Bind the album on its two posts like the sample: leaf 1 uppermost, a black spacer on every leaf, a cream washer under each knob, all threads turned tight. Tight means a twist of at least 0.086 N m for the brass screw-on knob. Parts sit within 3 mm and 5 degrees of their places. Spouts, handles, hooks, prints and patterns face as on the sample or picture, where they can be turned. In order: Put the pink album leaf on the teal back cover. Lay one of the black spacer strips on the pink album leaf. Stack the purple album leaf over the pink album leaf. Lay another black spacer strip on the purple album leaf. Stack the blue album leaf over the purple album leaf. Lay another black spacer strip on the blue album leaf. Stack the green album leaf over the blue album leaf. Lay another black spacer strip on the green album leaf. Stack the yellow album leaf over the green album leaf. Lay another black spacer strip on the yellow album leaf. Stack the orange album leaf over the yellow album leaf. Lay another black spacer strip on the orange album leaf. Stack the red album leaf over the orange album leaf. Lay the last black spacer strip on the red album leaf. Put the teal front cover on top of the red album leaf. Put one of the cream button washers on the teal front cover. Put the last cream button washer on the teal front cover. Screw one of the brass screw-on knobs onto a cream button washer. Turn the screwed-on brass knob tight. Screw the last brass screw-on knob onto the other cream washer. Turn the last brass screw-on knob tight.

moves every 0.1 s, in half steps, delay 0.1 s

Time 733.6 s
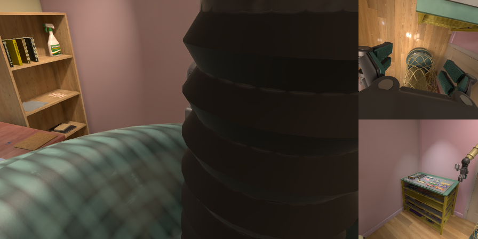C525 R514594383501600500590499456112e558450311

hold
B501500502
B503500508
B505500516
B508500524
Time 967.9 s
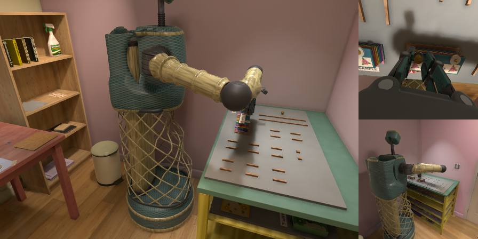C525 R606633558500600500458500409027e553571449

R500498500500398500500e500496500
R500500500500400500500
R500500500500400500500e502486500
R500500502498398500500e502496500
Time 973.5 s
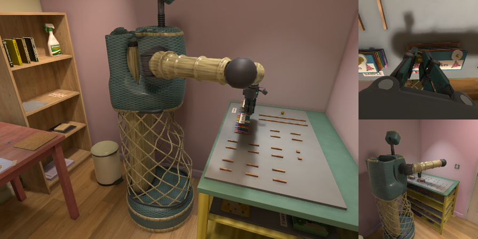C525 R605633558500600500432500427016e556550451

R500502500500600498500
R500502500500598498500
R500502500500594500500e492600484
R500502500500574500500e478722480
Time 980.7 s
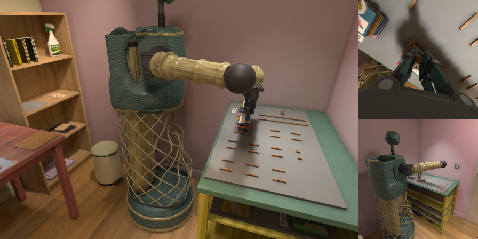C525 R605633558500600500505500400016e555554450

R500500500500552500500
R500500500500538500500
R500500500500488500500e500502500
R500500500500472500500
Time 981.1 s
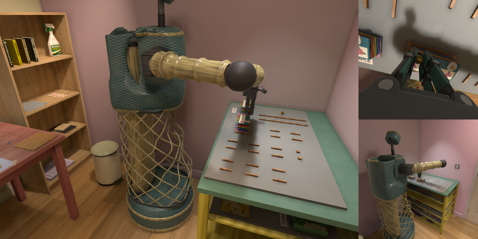C525 R605633558500600500470500405016e556552450

hold
hold
hold
R500500500500520500500
R500500500500540500500e500500500
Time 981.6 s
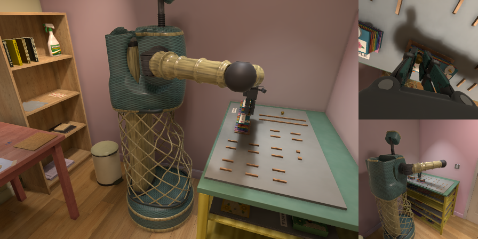C525 R605633558500600500481500402016e556553450

R500500500500548500500
R500500500500546500500e500506500
R500500500500530500500
R500500500500512500500
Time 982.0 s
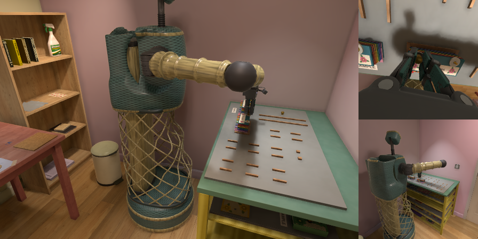C525 R605633558500600500455500411016e556553450

hold
hold
R500500500500500500520
hold
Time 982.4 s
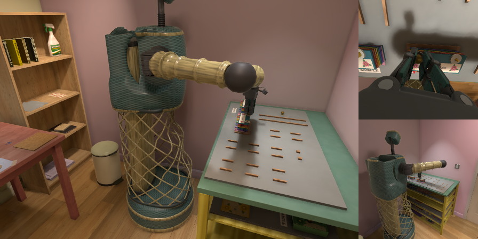C525 R605633558500600500447500415016e555553450

hold
hold
R501492502
R505480505
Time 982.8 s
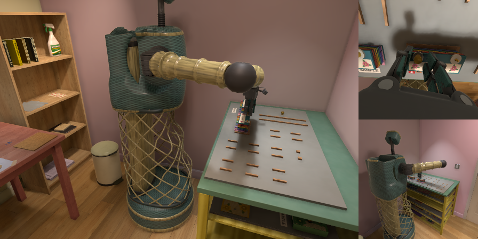C525 R605633558500600500447500415036e555553450

R521472514500494500500
R543470525500482500500e528486530
R565476537500466500500e542494546
R582488545500446500500e552498558
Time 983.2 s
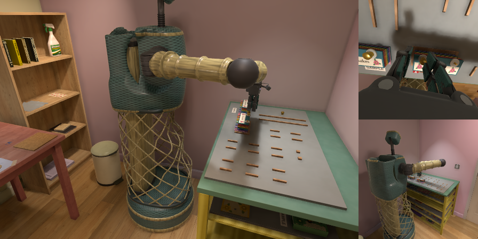C525 R612628562500600500455500411036e558550453

R585496546500430500500e553506561
R582500545500424500500e549508560
R580500543500424498500e545508559
R578502542500422498500e543508560
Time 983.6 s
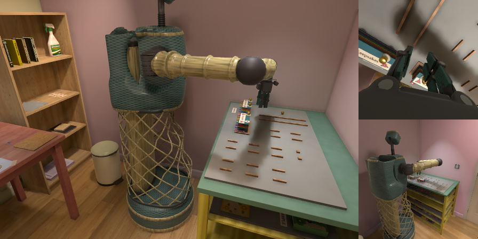C525 R630627571499600500505500400036e569551466

R578500542500422498500e540504562
R576500542499422498500e540508563
R576500542499422496500e536508563
R578500542501422496500e535508566
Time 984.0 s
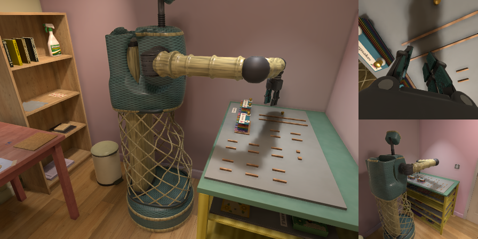C525 R647627580499600499559500419036e579553479

R580502543500422498500e533514568
R584502543500422498500e533514574
R582514545500432498500e534518580
R572530541499450498500e527526575
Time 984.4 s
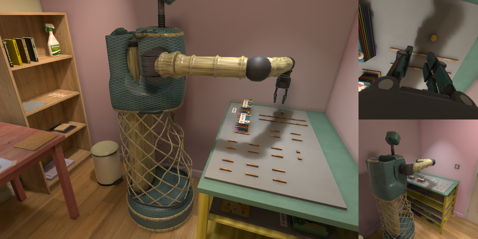C525 R665627589499600500593501464036e586555495

R558548531499468498500e523532565
R540568520500484498500
R524566510
R511550505e504530516
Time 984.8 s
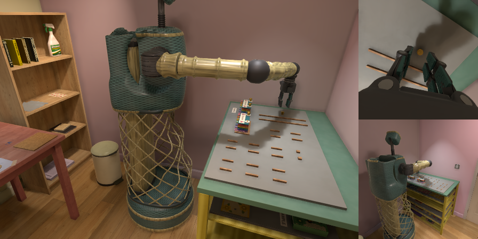C525 R676639595499600500599501484036e592562510

R503528503
R500512500
hold
R498500500
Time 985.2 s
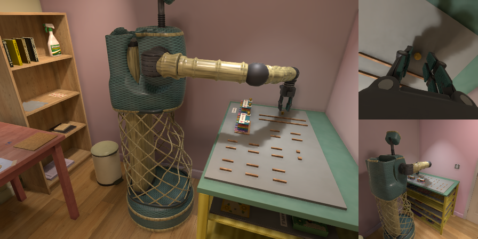C525 R677644596500600500599500484036e592566512

hold
hold
R500500500
R500500500500498500500
hold
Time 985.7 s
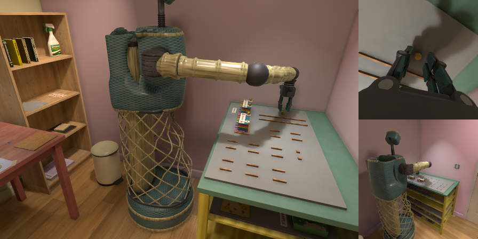C525 R677644596500600500599500484036e592566512

hold
R498504500500500500493
R498510500
R499520498
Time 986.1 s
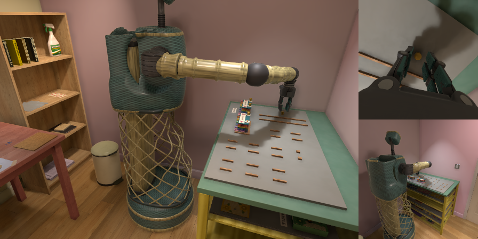C525 R676645596500600500599500485030e592566512

R500524500
R500520500
R500512502
hold
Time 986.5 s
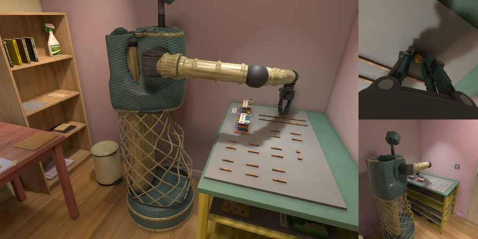C525 R676649596500600500599500485029e592568512

hold
R500500500
hold
R500500500500500500479
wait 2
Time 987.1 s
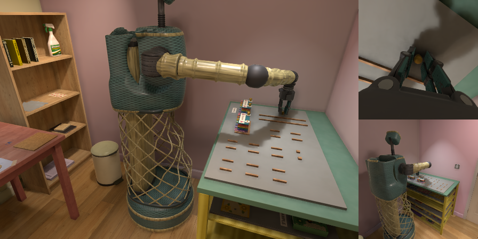C525 R676650596500600500599500485018e592568512

hold
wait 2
R498486500e500500498
R498468500e501492496
R500444500e498472491
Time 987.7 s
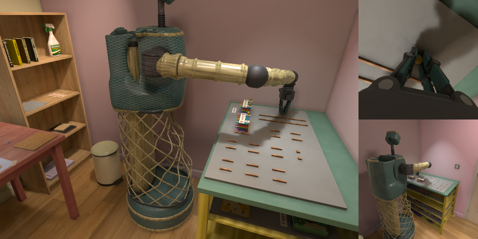C525 R676649596500600500599500485016e592568512

R496424499e499458489
R489414493500492500500e497452481
R479424485500484500500e490458467
R464442470500474500500e484468449
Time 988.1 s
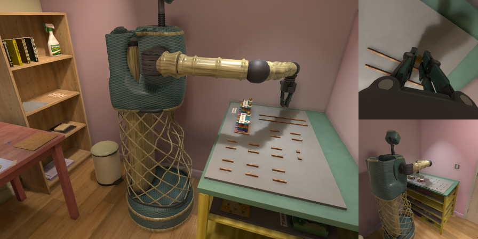C525 R675634595500600500599500487016e591560509

R450458461500464502500e479478437
R438476452500448502500e471482425
R429492445500434502500e463492415
R428498443500426502500e461496416
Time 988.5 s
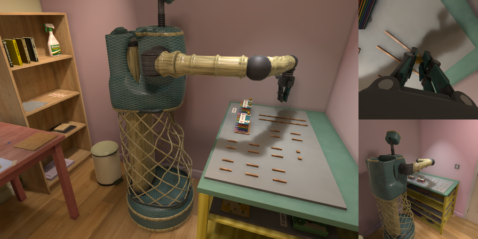C525 R665624587501600500599499514016e587554495

R429500445500424502500e463500425
R431502448500424502500e459498426
R431502448500424502500e456500427
R431502446500424502500e454504429
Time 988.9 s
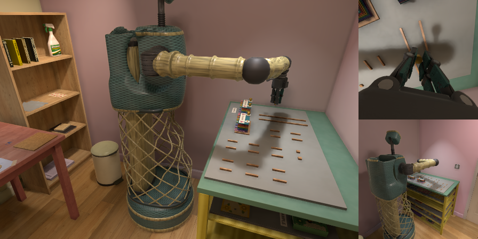C525 R650624575501600500577499564016e578553478

R431500444500424502500e455500433
R431502446498424501500e454500437
R431500448500424500500e448498436
R431504448500424502500e444502435
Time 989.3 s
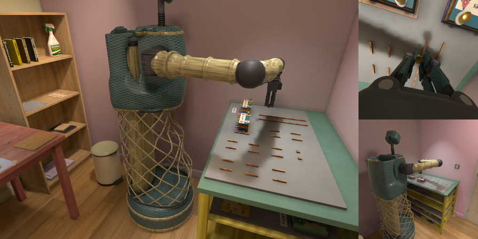C525 R635624563501600500530500595016e568553463

R431498446500424502500e443500439
R431500446500424502500e441500440
R427502445498426501500e437500439
R422500441498432501500e432500440
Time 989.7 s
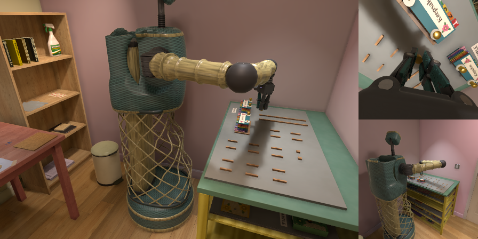C525 R620624552500600501474500596016e555554450

R418502439500442502500e423498438
R424510442500460502500e425502444
R434516449500476502500e432510452
R459520467
